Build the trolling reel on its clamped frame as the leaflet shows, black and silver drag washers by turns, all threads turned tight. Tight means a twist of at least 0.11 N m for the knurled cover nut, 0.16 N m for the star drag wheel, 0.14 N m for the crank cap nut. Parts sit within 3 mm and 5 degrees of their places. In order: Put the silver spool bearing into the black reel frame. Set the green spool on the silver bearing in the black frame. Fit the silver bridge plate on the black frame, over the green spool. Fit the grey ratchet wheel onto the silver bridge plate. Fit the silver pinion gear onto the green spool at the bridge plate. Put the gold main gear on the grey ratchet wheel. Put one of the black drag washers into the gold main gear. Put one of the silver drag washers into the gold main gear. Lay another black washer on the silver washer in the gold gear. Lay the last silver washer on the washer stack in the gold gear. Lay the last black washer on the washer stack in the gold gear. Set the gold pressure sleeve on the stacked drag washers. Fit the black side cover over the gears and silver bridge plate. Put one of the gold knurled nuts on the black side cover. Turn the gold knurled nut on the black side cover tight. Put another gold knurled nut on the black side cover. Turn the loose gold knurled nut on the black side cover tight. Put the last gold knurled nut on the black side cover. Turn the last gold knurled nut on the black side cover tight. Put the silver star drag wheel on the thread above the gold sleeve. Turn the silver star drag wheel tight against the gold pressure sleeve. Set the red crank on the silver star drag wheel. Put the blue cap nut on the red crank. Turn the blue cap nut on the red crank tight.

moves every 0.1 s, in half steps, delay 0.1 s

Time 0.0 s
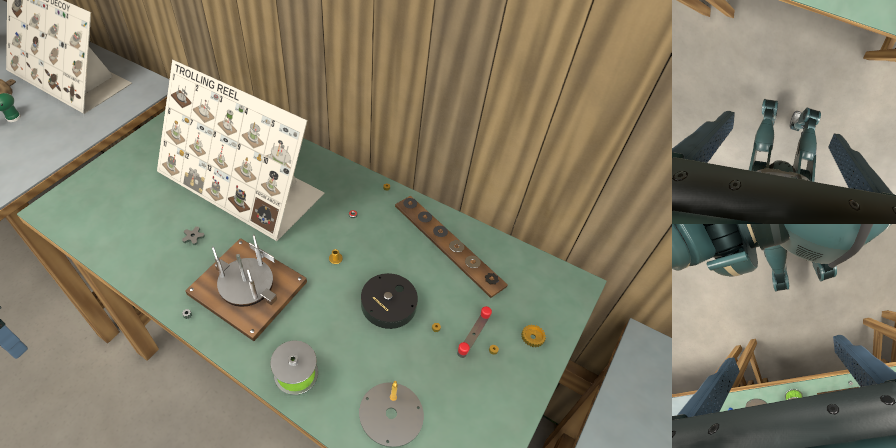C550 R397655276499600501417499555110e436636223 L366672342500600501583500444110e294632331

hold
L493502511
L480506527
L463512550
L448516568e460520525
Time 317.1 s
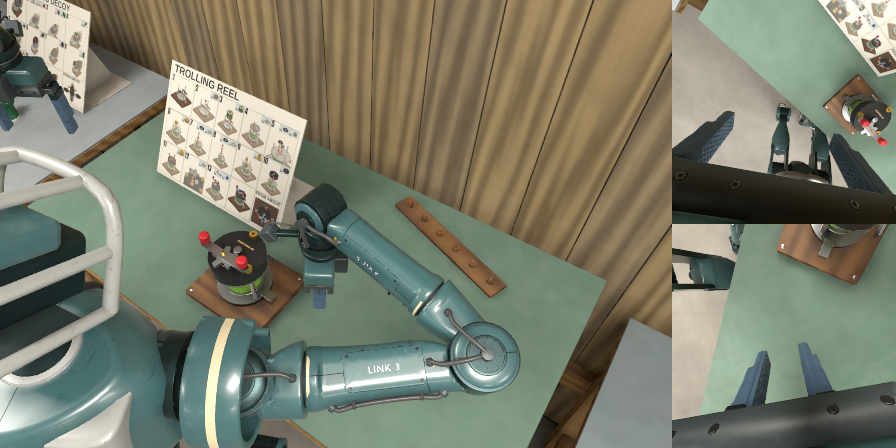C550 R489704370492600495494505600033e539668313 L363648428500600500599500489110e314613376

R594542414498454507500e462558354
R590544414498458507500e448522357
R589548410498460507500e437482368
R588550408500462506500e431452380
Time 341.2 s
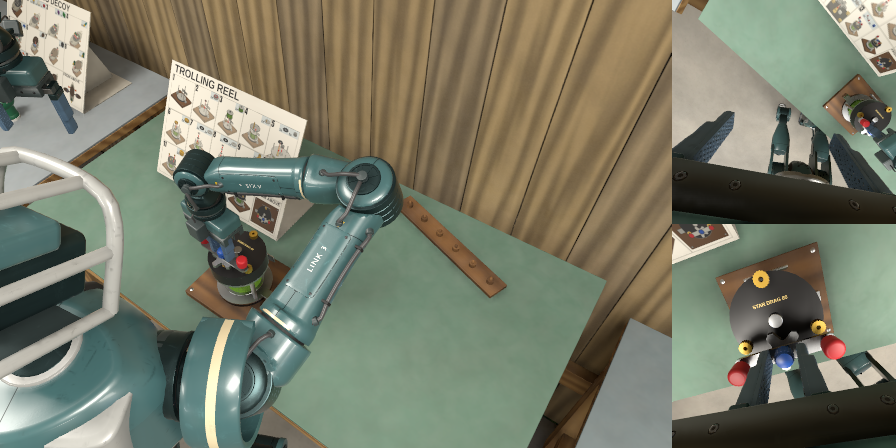C550 R436708404500600500588500453029e505642380 L363648428500600500599500489110e314613376

R499500498500384500500
R500500500498386501500
R500500500498382501500e503514503
R500500500500382500500
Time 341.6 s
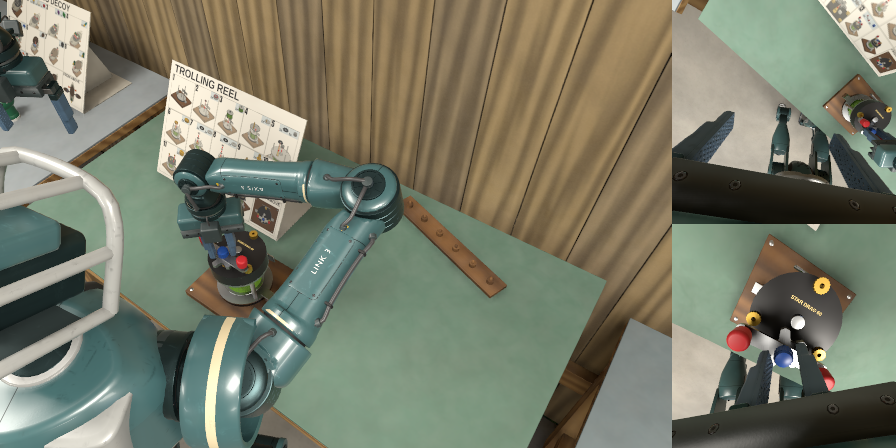C550 R436708404500600499594500535029e506647381 L363648428500600500599500489110e314613376

R500500500500384500500
R500500500500384500500
R500500500500384500500
R500500500500384500500e501510502
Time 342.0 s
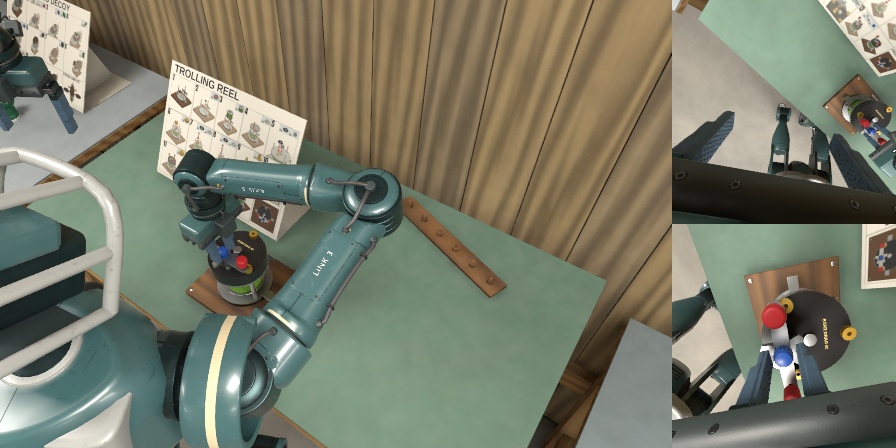C550 R436708404500600500537500593029e507650382 L363648428500600500599500489110e314613376

R500500500498384501500
R500500500498384501500
R500500500500384500500
R500502500500384500500e501508502
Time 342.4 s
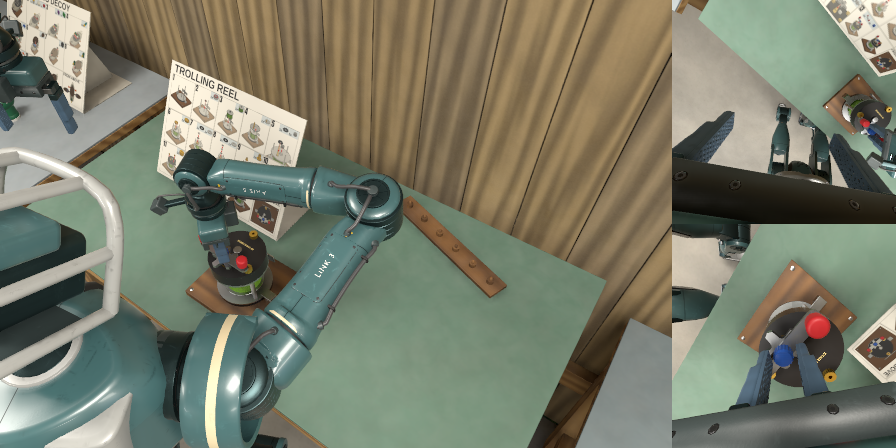C550 R436708404500600500455500590029e507653382 L363648428500600500599500489110e314613376

R500500500500382500500
R500500500500384500500
R500500500498384501500
R500500500498384501500
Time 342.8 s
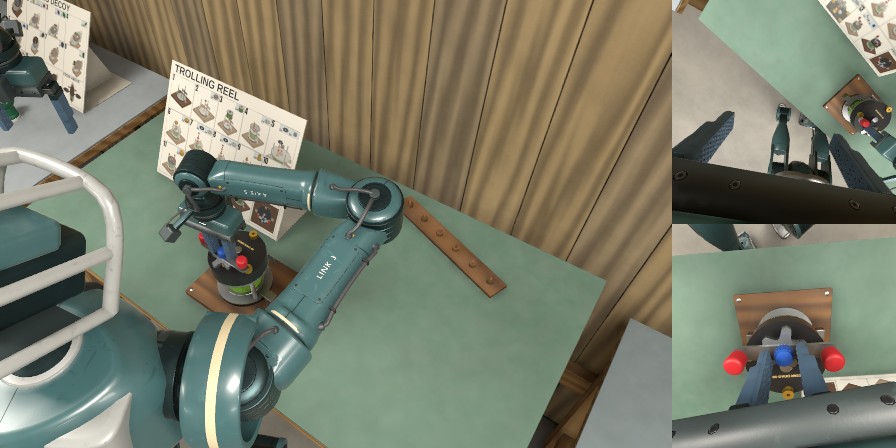C550 R436708404500600500404500526029e507656382 L363648428500600500599500489110e314613376

R500500500500384500500e497510503
R500500500500386500500
R498500501500392500500
R498500501500430500500
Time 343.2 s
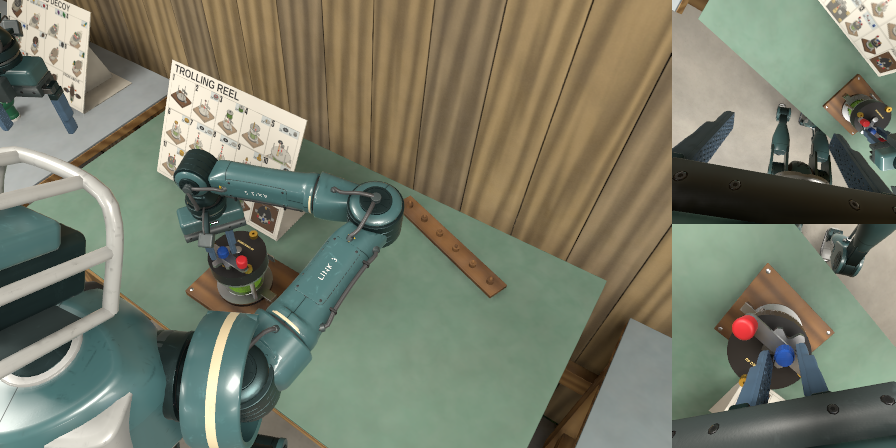C550 R436708404500600500415500447029e507658383 L363648428500600500599500489110e314613376

R500500500
hold
hold
R500500500500546500488e499488498
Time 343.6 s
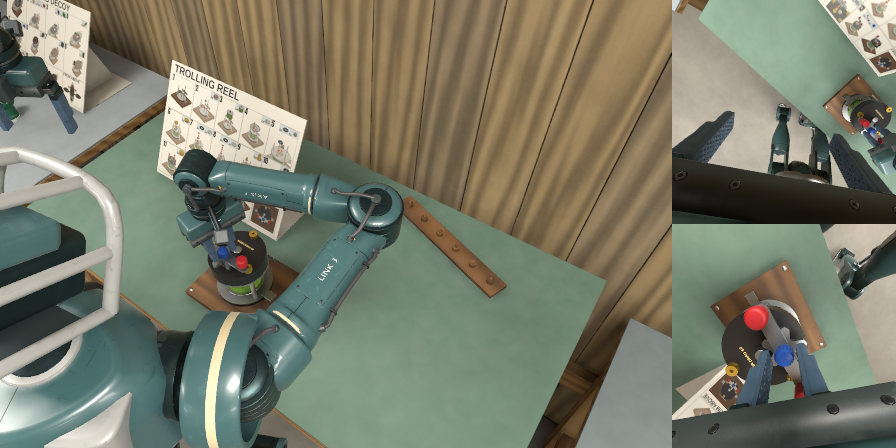C550 R436708404500600500422500437029e507659383 L363648428500600500599500489110e314613376

R500500500500592500500
R500500500500612500500
R500500500500616500493
R500500500502618499500e499486498
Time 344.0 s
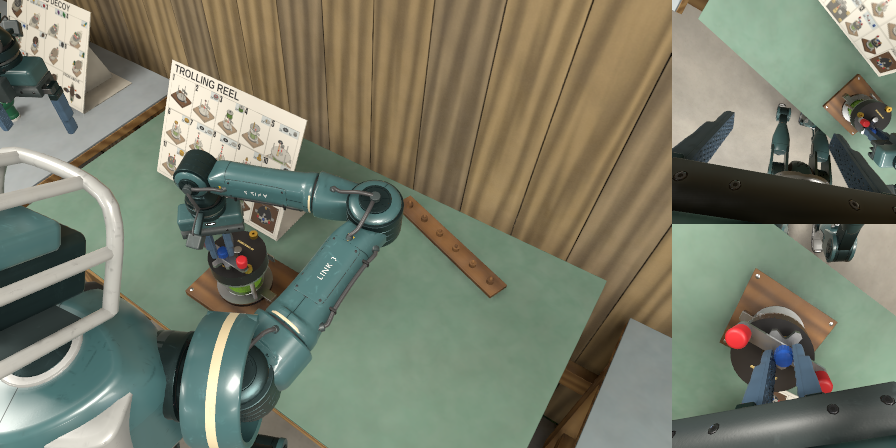C550 R436708404500600500400500506021e507657383 L363648428500600500599500489110e314613376

R500500500502616499500
R500500500500614500500
R500500500500616500500e499482496
R500500500500616500500
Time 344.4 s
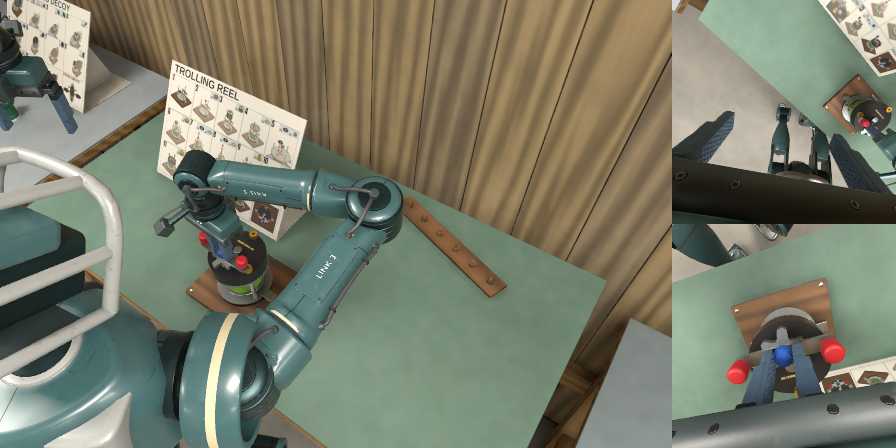C550 R436708404500600500437500578021e507653382 L363648428500600500599500489110e314613376

R500500500500616500500
R500500500500614500500
R501500502500616500500
R501500502502616499500e499482496
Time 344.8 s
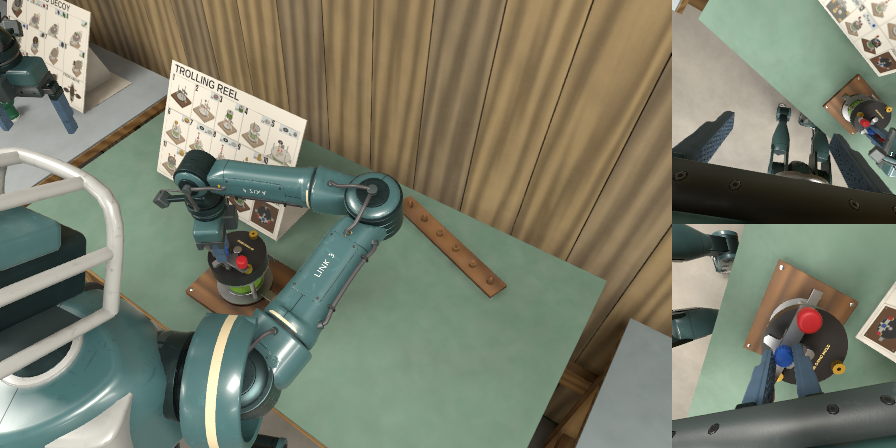C550 R436708404500600500516500599021e507651382 L363648428500600500599500489110e314613376

R501500502502616499500
R501500502502616499500
R501500502500614500500
R501500502502614499500e496478495
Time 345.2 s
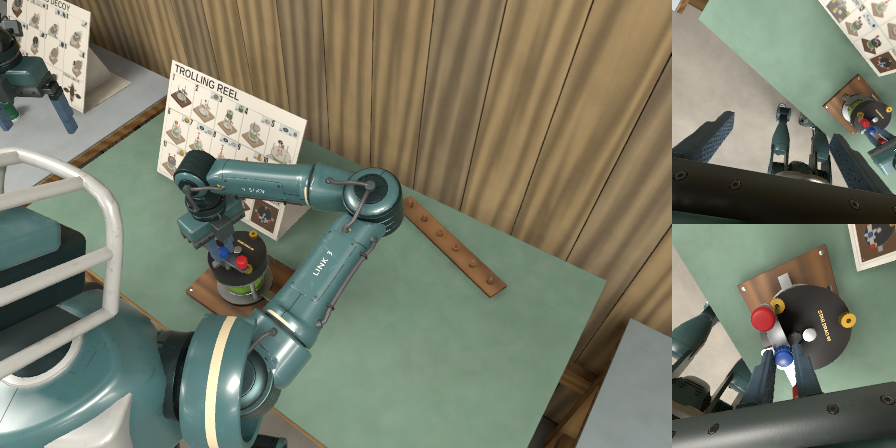C550 R436708404500600500584501554021e507648381 L363648428500600500599500489110e314613376

R501500502501614497500
R501500502499616498500
R501500502500616500500
R501500502502616499500e496478495
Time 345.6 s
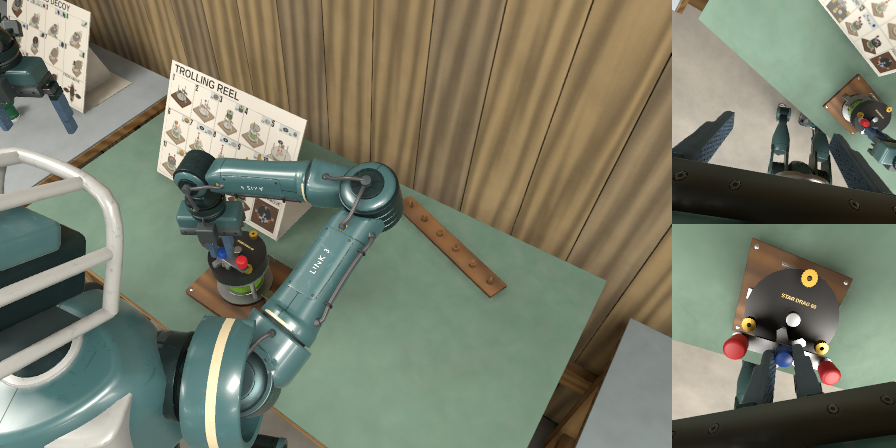C550 R436708404500600499596500473021e506644380 L363648428500600500599500489110e314613376

R501500502502614499500
R503500501501616497500
R503500501501616497500
R503500501502616499500e491476493
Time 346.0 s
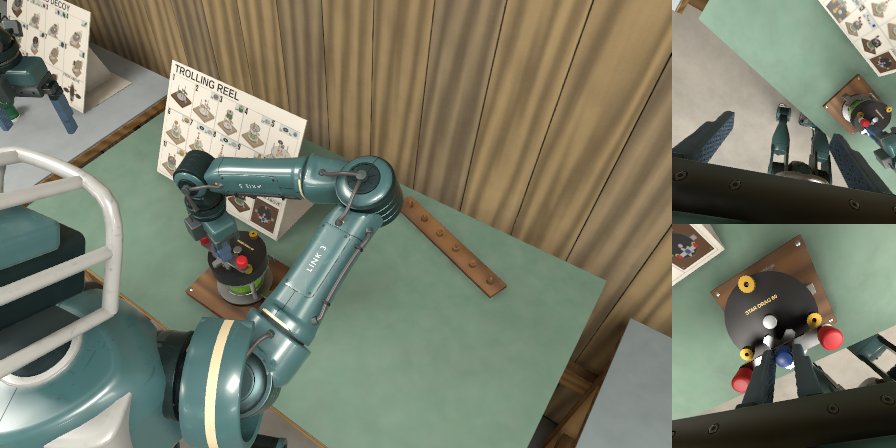C550 R436708404500600500545500411021e505640379 L363648428500600500599500489110e314613376

R503500501500608500500
R503500501500568500500
R503500501499526498500
hold
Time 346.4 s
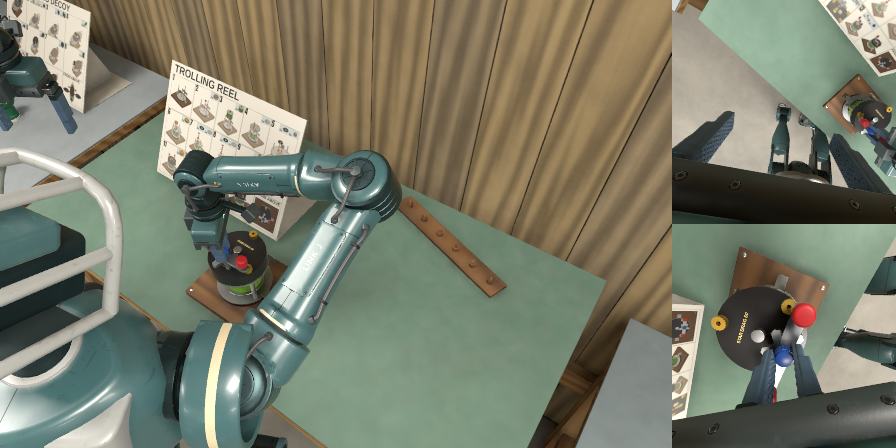C550 R436708404499600500495500400021e504637378 L363648428500600500599500489110e314613376

hold
R503500501500452500510
R503500501500406500508
R500500500500384500500
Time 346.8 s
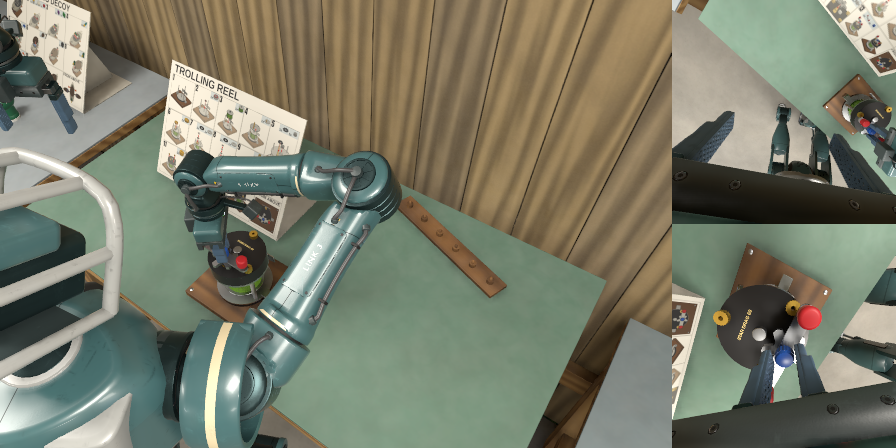C550 R436708404500600500526500404029e505639379 L363648428500600500599500489110e314613376

R500500500500384500500e504516505
R500500500500384500500
R500500500500384500500
R500502500500384500500
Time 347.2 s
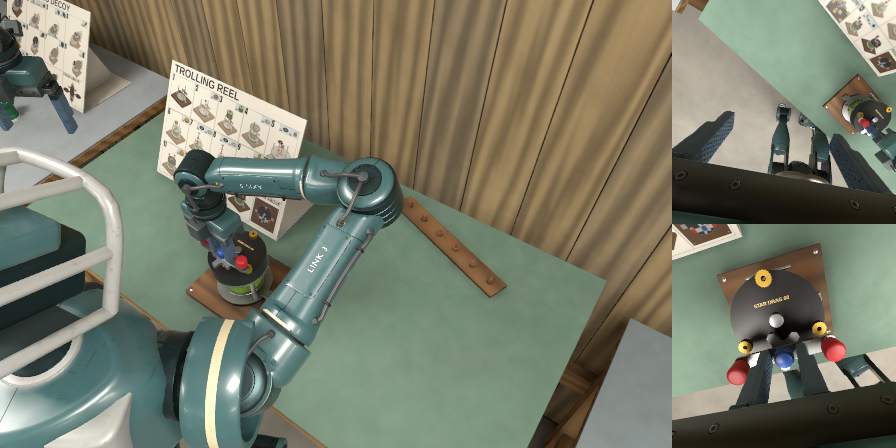C550 R436708404500600500590500456029e506643380 L363648428500600500599500489110e314613376

R500500500500382500500
R499500498500384500500e501512504
R500500500500384500500
R500500500500384500500
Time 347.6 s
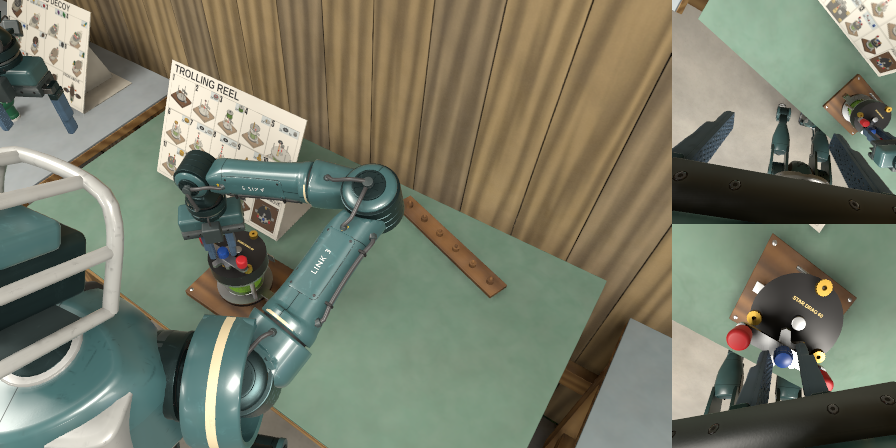C550 R436708404500600500592500539029e506647381 L363648428500600500599500489110e314613376

R500500500500386500500
R500500500500382500500
R500500500498382501500e501510502
R500500500497386499500
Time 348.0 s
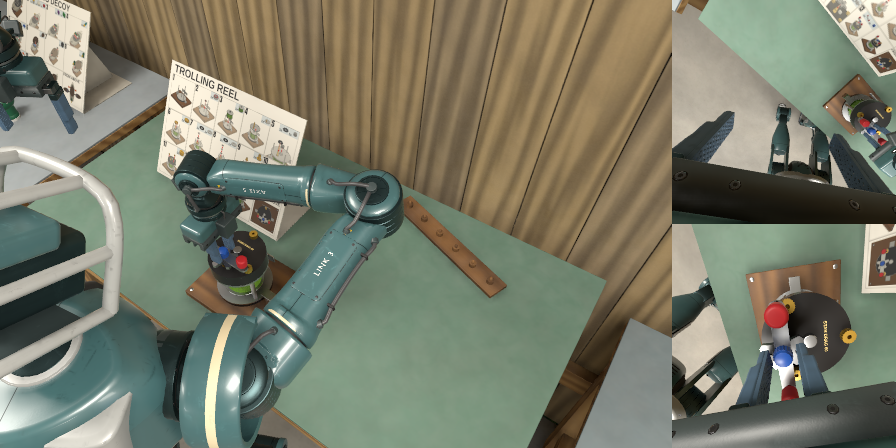C550 R436709404500600500533500594029e507650381 L363648428500600500599500489110e314613376

R500500500500384500500
R500500500500384500500
R500500500500384500500
R498500501500384500500e501508502
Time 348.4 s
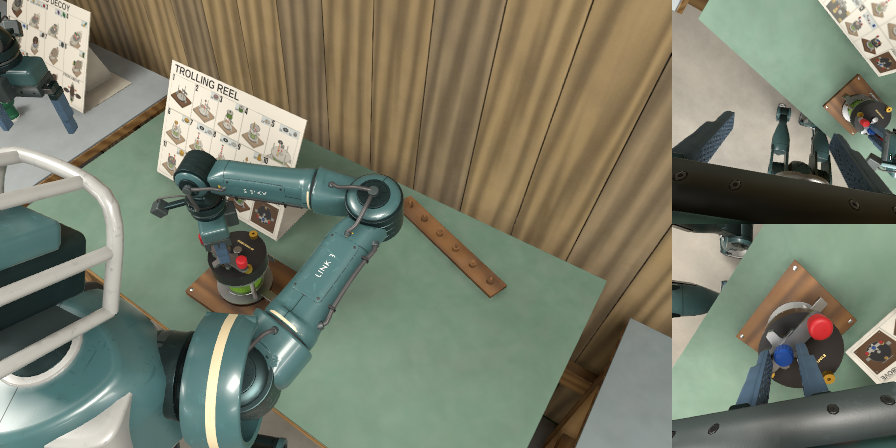C550 R436708404500600500451500587029e507654382 L363648428500600500599500489110e314613376

R500500500498384501500
R500500500498384501500
R500502500500384500500
R500500500500384500500e501508502
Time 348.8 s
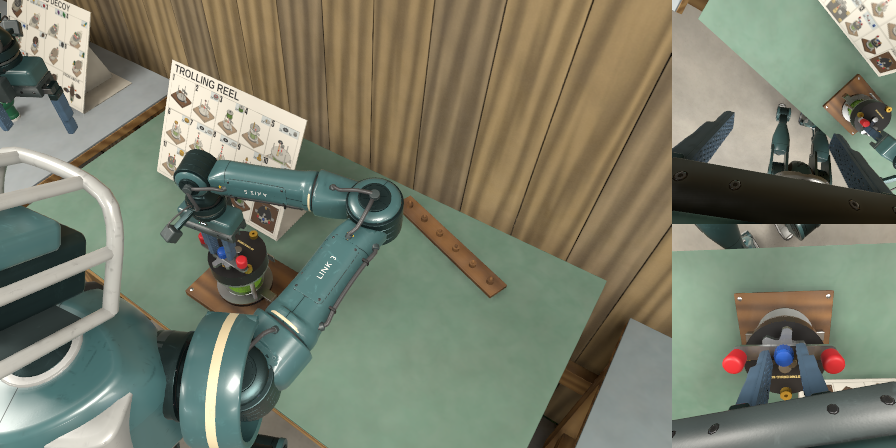C550 R436709404500600500402500522029e507656383 L363648428500600500599500489110e314613376

R500500500500384500500
R500500500500384500500
R500502500500390500500
R500500500500432500500
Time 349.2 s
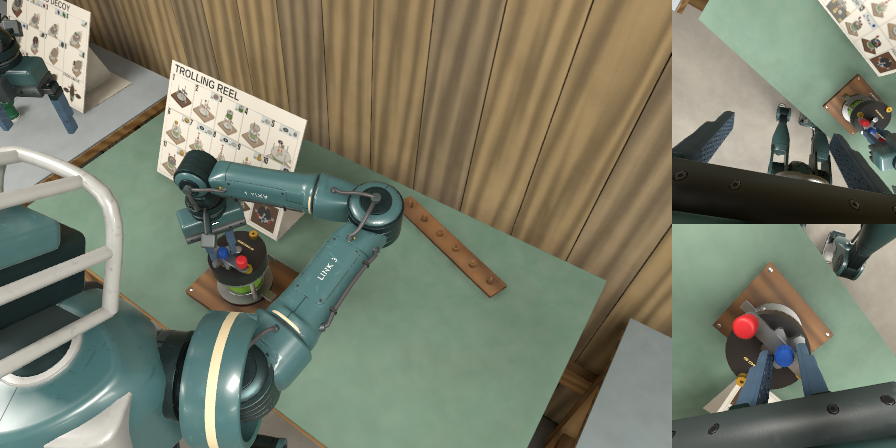C550 R436709404500600500418500443029e507659383 L363648428500600500599500489110e314613376

R500500500500474500500
hold
R500500500
R500500500500500500471
hold
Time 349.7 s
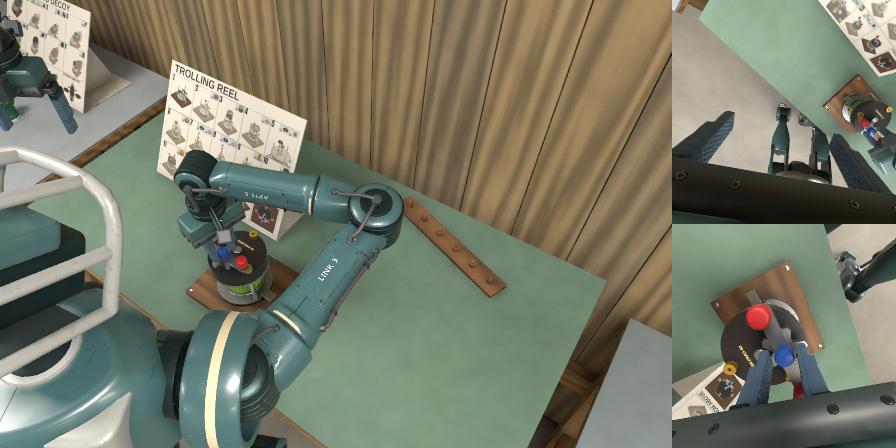C550 R436709404500600500425500434029e507659383 L363648428500600500599500489110e314613376

hold
hold
hold
hold
R500498500500548500500e499488498
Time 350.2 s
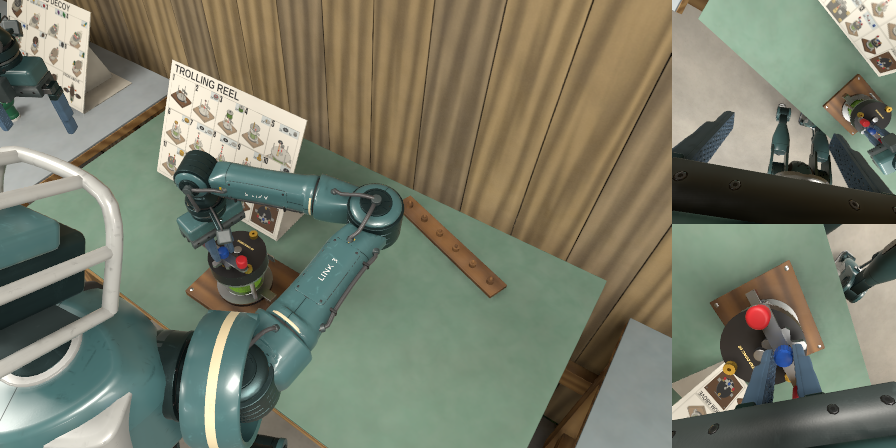C550 R436709404500600500425500433021e507659383 L363648428500600500599500489110e314613376

R500498500500596500500
R500498500500616500500
R500498500500616500500
R500498500499618498500e499484498
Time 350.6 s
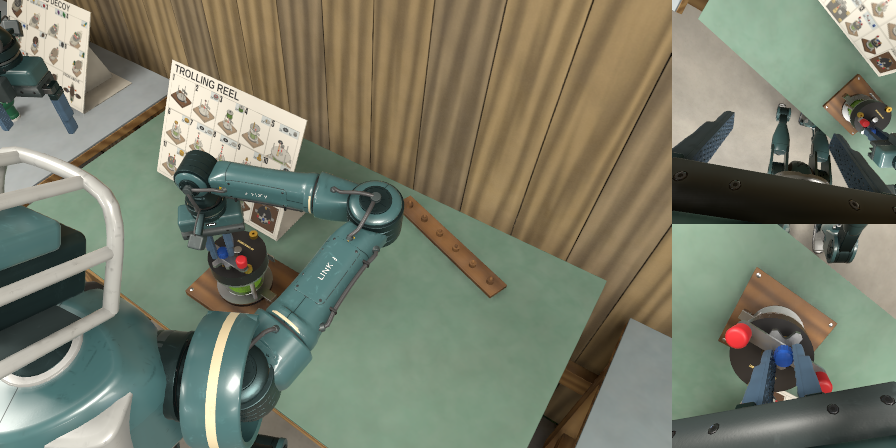C550 R436709404500600500400500502021e507657383 L363648428500600500599500489110e314613376

R500498500499620498500
R500498500502618499500
R500498500502618499500
R500498500500616500500e499480496
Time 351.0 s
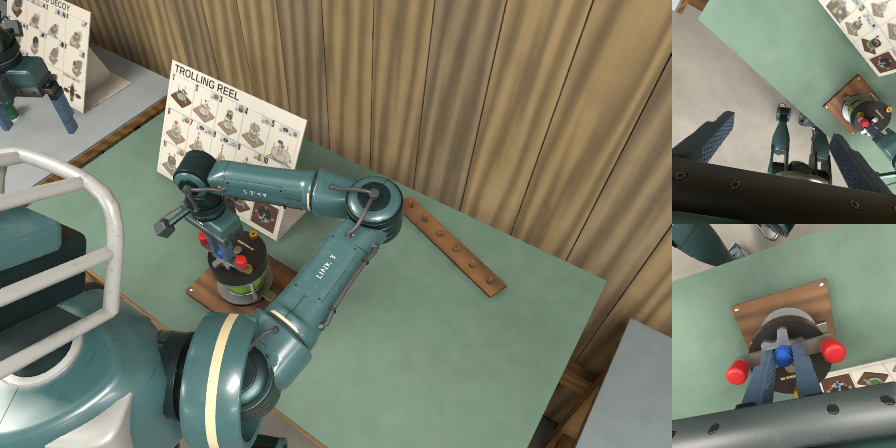C550 R436709404500600500437500577021e507654382 L363648428500600500599500489110e314613376

R500498500500618500500
R500498500502620499500
R500498500502618499500
R500498500500618500500
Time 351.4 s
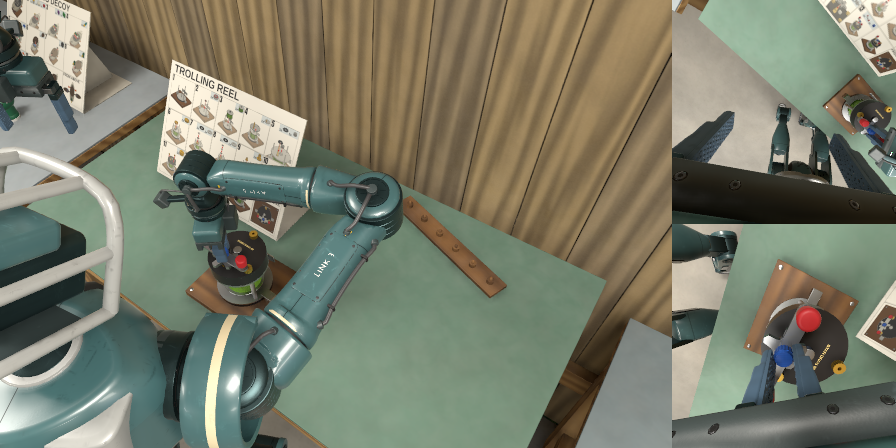C550 R436709404500600500517500599021e507651382 L363648428500600500599500489110e314613376

R501500502500618500500e499482496
R501500502502618499500
R501500502502618499500
R501500502502618499500
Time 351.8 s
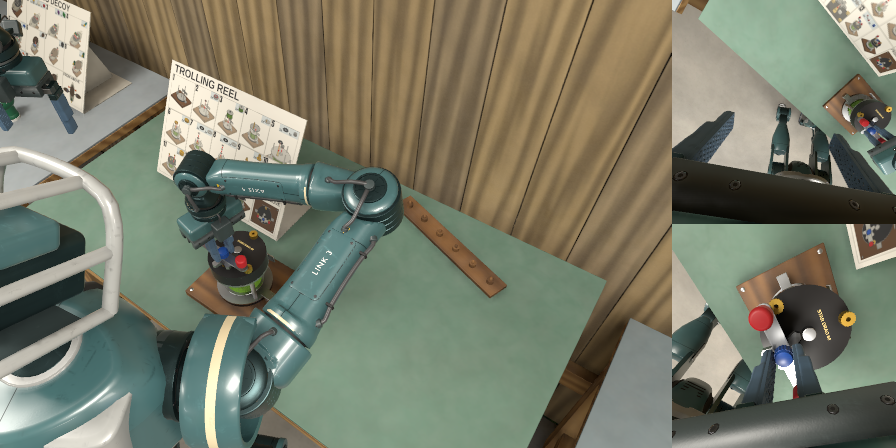C550 R436709404500600500586500552021e507648381 L363648428500600500599500489110e314613376

R500500500500482500500
hold
hold
hold
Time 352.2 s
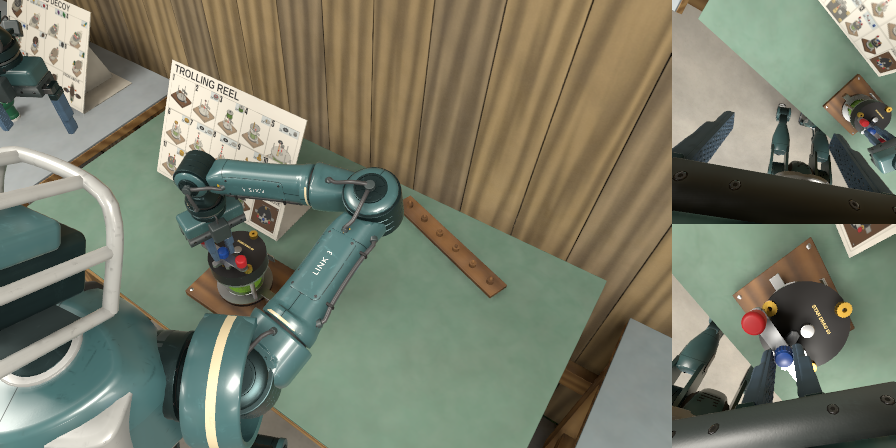C550 R436709404500600500581500558021e507649381 L363648428500600500599500489110e314613376

hold
R500500500500548500500e497486497
R500500500500596500500
R501500502500620500500
